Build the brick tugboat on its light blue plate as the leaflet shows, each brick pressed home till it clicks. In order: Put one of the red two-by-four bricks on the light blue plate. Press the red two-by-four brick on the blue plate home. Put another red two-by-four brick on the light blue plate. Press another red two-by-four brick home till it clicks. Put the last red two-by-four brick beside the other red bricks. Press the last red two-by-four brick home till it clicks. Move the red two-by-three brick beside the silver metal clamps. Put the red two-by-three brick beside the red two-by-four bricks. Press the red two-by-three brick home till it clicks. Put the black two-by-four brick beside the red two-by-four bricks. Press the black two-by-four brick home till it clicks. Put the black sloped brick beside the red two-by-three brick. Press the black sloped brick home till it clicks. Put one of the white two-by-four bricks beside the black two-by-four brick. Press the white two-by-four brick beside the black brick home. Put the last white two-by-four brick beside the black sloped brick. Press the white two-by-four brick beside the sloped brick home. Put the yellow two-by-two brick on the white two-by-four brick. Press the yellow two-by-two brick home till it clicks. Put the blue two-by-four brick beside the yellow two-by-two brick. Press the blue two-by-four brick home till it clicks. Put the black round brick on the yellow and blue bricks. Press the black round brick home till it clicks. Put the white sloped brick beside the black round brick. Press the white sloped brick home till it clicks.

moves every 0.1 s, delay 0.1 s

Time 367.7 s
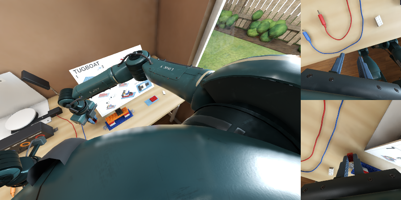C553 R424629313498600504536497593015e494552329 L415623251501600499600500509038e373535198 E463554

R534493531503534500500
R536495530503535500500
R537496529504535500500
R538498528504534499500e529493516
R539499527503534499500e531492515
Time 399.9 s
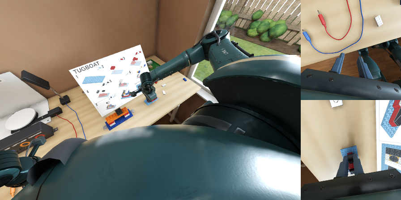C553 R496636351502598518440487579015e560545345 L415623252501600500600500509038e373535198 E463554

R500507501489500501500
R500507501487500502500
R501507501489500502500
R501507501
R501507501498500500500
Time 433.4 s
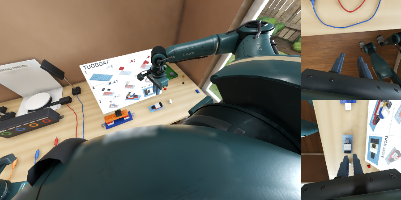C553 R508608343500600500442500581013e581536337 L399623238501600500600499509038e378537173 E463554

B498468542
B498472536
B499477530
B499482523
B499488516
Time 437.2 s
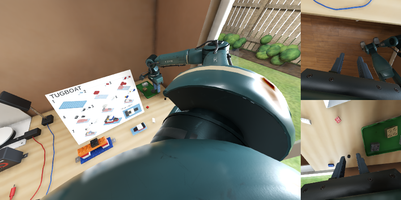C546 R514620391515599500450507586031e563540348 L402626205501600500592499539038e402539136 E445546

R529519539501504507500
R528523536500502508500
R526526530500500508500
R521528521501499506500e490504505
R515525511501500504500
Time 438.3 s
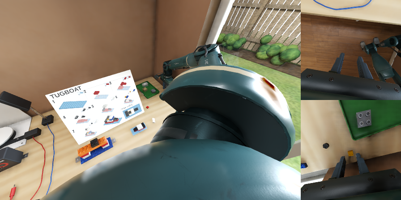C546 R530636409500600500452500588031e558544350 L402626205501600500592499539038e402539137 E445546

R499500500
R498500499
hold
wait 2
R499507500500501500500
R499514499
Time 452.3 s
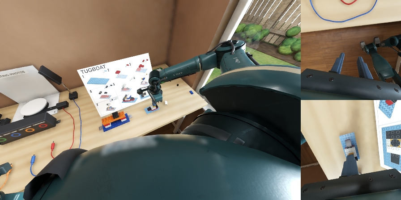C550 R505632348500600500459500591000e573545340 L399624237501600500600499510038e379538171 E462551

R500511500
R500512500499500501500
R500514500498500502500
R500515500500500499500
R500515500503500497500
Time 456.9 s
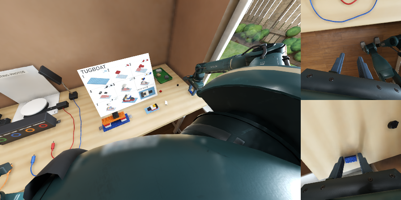C550 R578642385500600500471500596040e594542326 L399624237501600500600499510038e379538171 E462551

hold
hold
hold
R500500500500500500460
hold
hold
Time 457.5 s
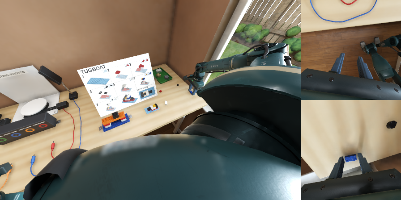C550 R578641385500600500471500596033e594542326 L399624237501600500600499510038e379538171 E462551

hold
hold
hold
R497487498
R491475496499499499500
R477470489499498498500
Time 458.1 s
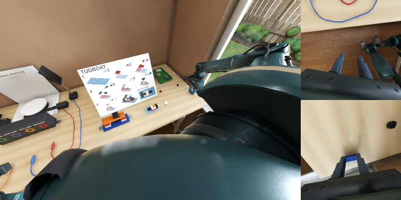C550 R577637385500600500471500596031e597541324 L399624237501600500600499510038e379538171 E462551

R463474482498498497500
R454480478498498496500
R452485477497497496500
R450489476497497496500
R449491475498497496500
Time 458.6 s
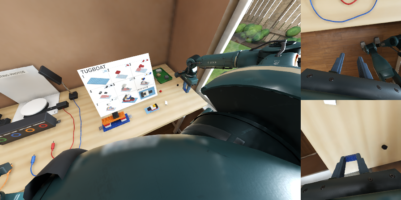C550 R557626375507600497467505594031e596540324 L399624237501600500600499510038e379538172 E462551

R449493475498497496500
R449495475498497497500e477500520
R449497475498498497500e470499523
R449498475498498496500
R450501475497497496500
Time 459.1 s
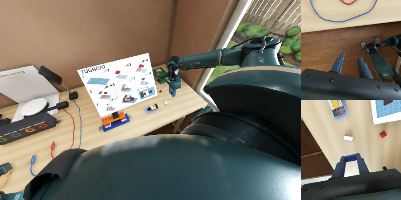C550 R530623362514599495463510592031e583540335 L399624237501600500600500510038e379538172 E462551

R450503475498497496500
R450506476498497496500
R452509477498497496500
R463515482
R476518487499499499500
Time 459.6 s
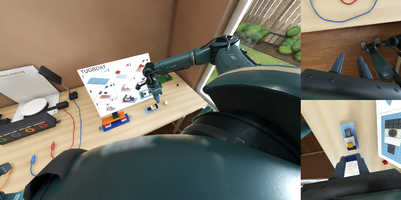C550 R505626349522597492459517590031e560544344 L399624237501600500600499510038e379538171 E462551

R489514493
R496505498
R500501500500500500500
hold
R500500500
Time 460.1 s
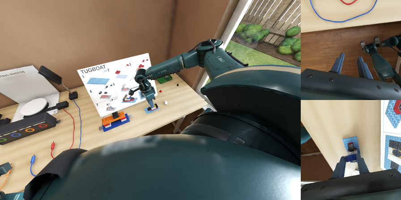C550 R501630347523597491459518590031e557546345 L399624237501600500600499510038e379538171 E462551

R499501501500499500500
R499502502500498500500
R499506501
R500510501
R500510500
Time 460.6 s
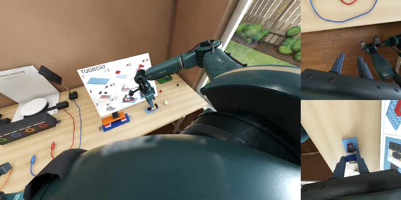C550 R500633347523597492458518589031e555547345 L399624237501600500600499510038e379538171 E462551

R500507500
hold
hold
R500501500501500502500
R500500500501501503500
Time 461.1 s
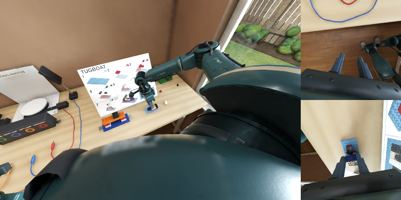C550 R500634347522597492458517589031e556548345 L399624237501600500600499510038e379538172 E462551

R501500499501501503500
R502500499
R503500499
R502500500500500501500
R502500500500500502500
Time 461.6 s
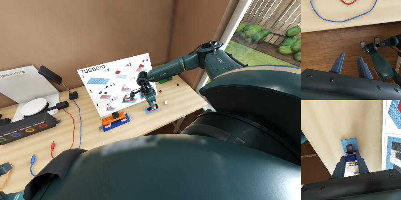C550 R501634347519598493458515589031e558548344 L399624237501600500600499510038e379538171 E462551

R501500500499500502500
R501501500
R501503501500500501500
R501505500503501505500
R502507500505501510500
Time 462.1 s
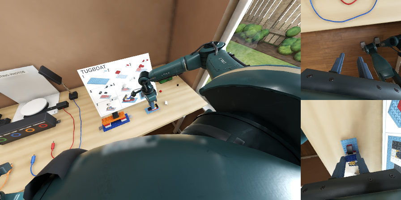C550 R502634347515599494458512590031e561548344 L399624237501600500600499510038e379538172 E462551

R502508499505501512500
R502508499504500510500e517497495
R502507499502500506500e509498497
hold
hold
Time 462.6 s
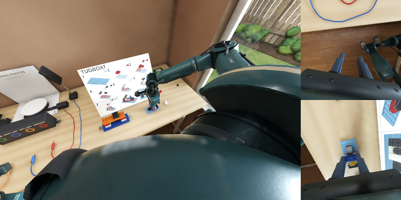C550 R502635347500600500457500590031e569546342 L399625237501600500600499510038e379538172 E462551

hold
R501504500500500500510
R500501500
R500500500
R499497500
R500494500
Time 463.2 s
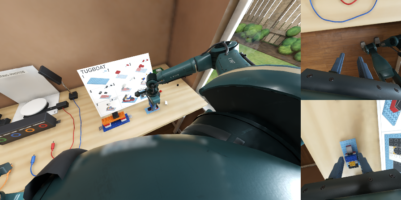C550 R502635347500600500457500590041e569546341 L399624237501600500600499510038e379538171 E462551

R500491500
R500492500
hold
hold
R500501501500500500472
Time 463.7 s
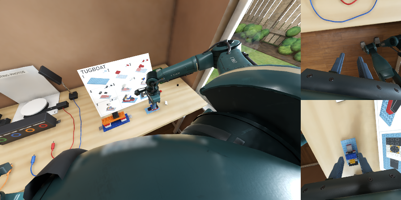C550 R502632347500600500457500590041e570545341 L399624237501600500600499510038e379538172 E462551

hold
hold
hold
hold
hold
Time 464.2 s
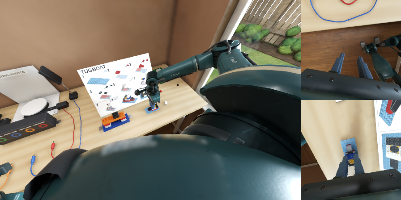C550 R502632347500600500457500590013e570545341 L399625237501600500600499510038e379538172 E462551

hold
R500505500
R500511500
R500513499498500501500
R501515500
R501516499500500499500
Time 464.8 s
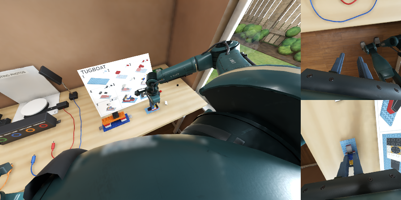C550 R501634348499600499457500590013e569546342 L399625237500600500600499510038e378538172 E462551

R501516499503500497500
R501516499501500498500
R501517500498500500500
hold
hold
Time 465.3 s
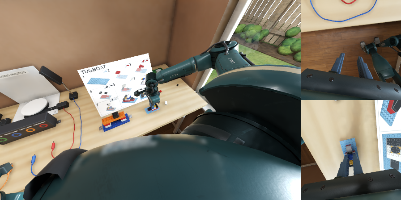C550 R501634348501600501457499590013e568546342 L399625238500600500600500510038e378538173 E462551

hold
R500508499
R501499500
R503490502499502501500
R506481507500506501500
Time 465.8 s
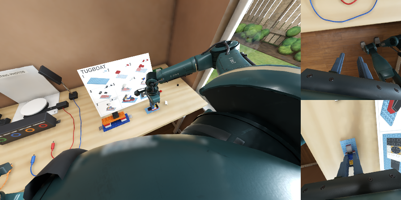C550 R502632347500600500458500591013e570545341 L399624237501600500600499510038e379538171 E462551

R516481516500515500500
R525486526500523500518
R532492533500529500500
R535496536500531500500
R536499537500532499500
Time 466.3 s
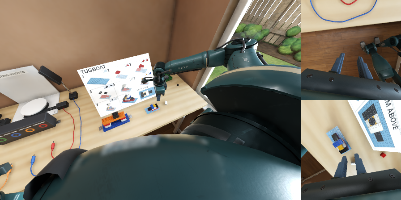C550 R515625361500600500497500600031e580543336 L399624237501600500600499510038e379538171 E462551

R536500537500532499500
R536502537501532500500
R536503537501531500500e507497496
R535505536500531499500e500498500
R535505537501532499500
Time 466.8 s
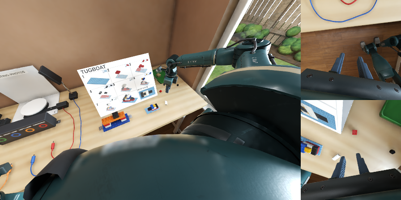C550 R534626380500600499552501585031e585542334 L399624237501600500600499510038e379538171 E462551

R535507536501532500500
R535508536501531500500
R534509536500531499500
R533511534501530499500
R527514528501526499500
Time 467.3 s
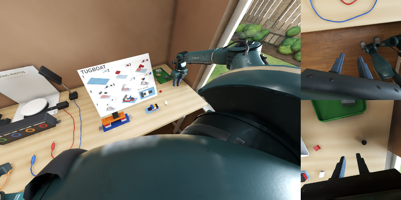C550 R551631399500600499590500543031e580545336 L399625237501600500600499510038e379538171 E462551

R520514521501520500500
R510510511501511500500
R504504504
hold
hold
R499503501500508500500
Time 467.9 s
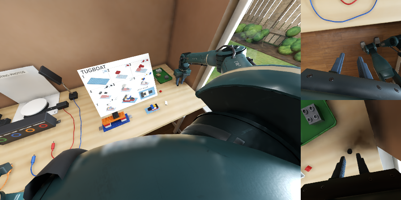C550 R557635404500600500597500526031e575549338 L399625237501600500600499510038e379538172 E462551

R498506502500516500500
R497507503500520500500
R497508503500519500500
R499514502500512500500
R500519501
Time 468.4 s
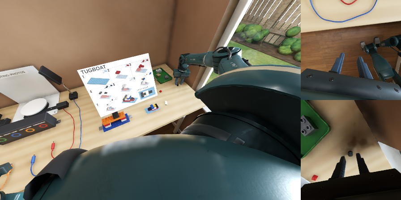C550 R556638405500600500600500498031e571552339 L399625237501600500600499510038e379538172 E462551

R500514500
hold
hold
hold
R500501500500500499500
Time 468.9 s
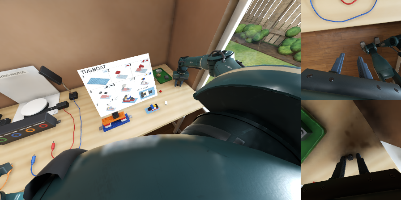C550 R556642406499600500600501497030e570554340 L399625237501600500600499510038e379538172 E462551

R500499500
hold
R500499500
R500499500500500499469
hold
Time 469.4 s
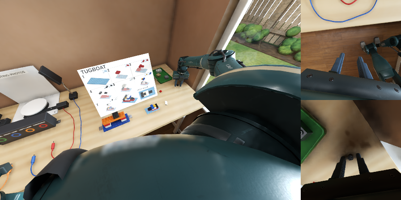C550 R556642405500600500600500497031e570553340 L399625237501600500600499510038e379538172 E462551

hold
hold
hold
hold
R500499500
R500492500
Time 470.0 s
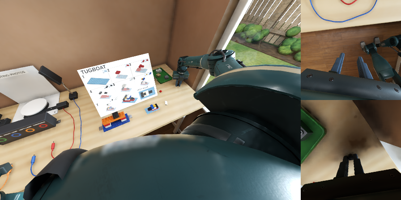C550 R556642405501600500600499497015e570553340 L399625237501600500600499510038e379538172 E462551

R501486500
R501489500
hold
hold
hold
hold
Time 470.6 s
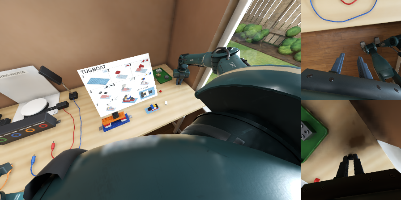C550 R556638405501600500600499497015e572551339 L399625237501600500600499510038e379538172 E462551

R492497491500491502500
R484494482501481503500e519486495
R479492476501474504500
R476492472500471505500
R474492471500470505500
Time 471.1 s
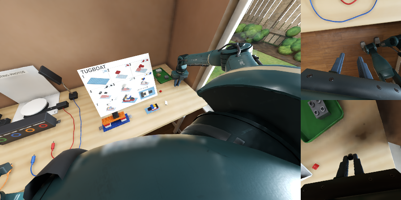C550 R548635396496600501595504530015e580545336 L399625237501600500600499510038e379538172 E462551

R474492471500469505500
R474492471499469505500
R473492471498469505500
R473493471498469504500
R474493470498469504500
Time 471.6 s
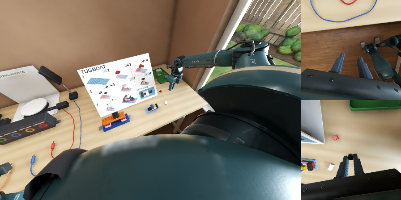C550 R534631381489599496564511576015e585543333 L399624237501600500600499510038e379538171 E462551

R474494470497469504500
R474494471496470504500
R473495470496469504500
R473495470496469503500
R473496470496469502500e487500508
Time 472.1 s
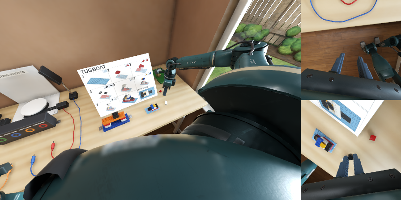C550 R521628366488598484513518597015e583544334 L399624237501600500600499510038e379538172 E462551

R474498470495470502500e483500510
R474501471495470502500
R476504473495471502500
R481509478497477501500
R488513485498484500500
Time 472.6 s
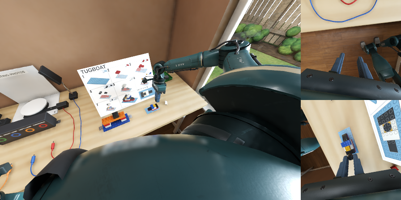C550 R508629352497596473464525590015e573545340 L399624237501600500600499510038e379538171 E462551

R494510493499492500500
hold
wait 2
R500500500
hold
R500501500500499500500
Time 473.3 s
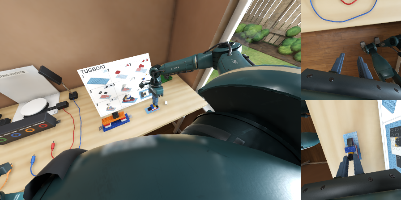C550 R507631350499596472457525587015e571547340 L399624237501600500600499510038e379538171 E462551

R500502500
R500505500
R500506500
hold
R500502500
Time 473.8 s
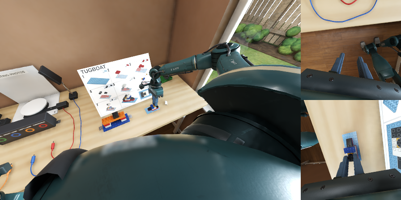C550 R506633350499596472457525587015e570548341 L399624237501600500600499510038e379538172 E462551

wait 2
R500500500504499501500
R500500500508499502500
R500500499
R500500498503500500500
hold
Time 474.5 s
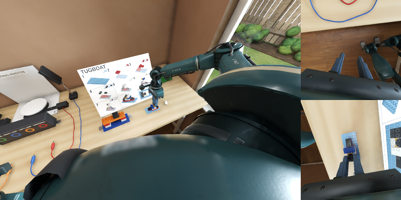C550 R506633350498598479456518588015e572547340 L399624237501600500600499510038e379538172 E462551

R499499499502500500500
R499499499
R499500499502500500500
R500502499501500500500
R500503499501500500500
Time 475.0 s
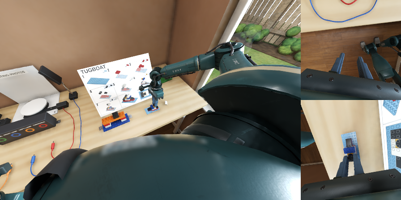C550 R506633349498598482456515588015e573547340 L399624237501600500600499510038e379538171 E462551

R500504499505500499500
R500506499510500499500
R500506499512500499500
R500506499511500499500
R500507499507499499500
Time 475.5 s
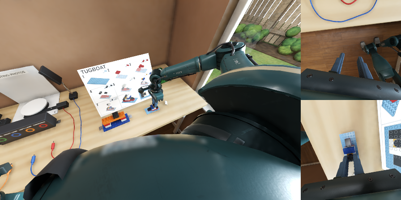C550 R506633349499600496456503590015e573546340 L399625237501600500600499510038e378538172 E462551

hold
R500507499500500500500
hold
R500506499
R500501499
R500496500
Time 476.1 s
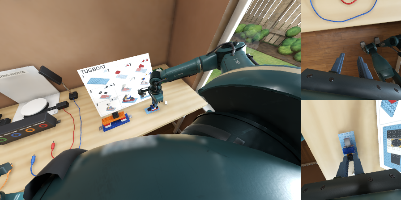C550 R506633349500600500456499590015e574546339 L399624237501600500600499510038e379538172 E462551

R500495500
hold
hold
hold
R500500501495500500500
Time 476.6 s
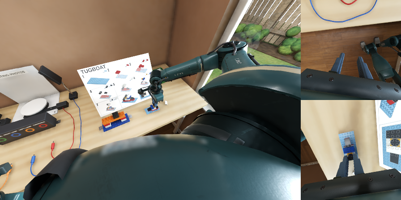C550 R506632349500600500456500590015e574546339 L399624237501600500600499510038e379538171 E462551

R501500501489501500500
R501501501486502500500
R501501500486502500500
R500500500487501500500
R500499500488501500500e493499503
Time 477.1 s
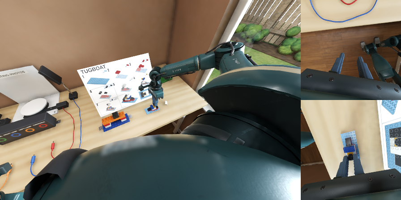C550 R506632349500598478457519588015e572547340 L399624237501600500600499510038e379538171 E462551

R500500500492501501500
hold
hold
hold
R499500500
R499500499
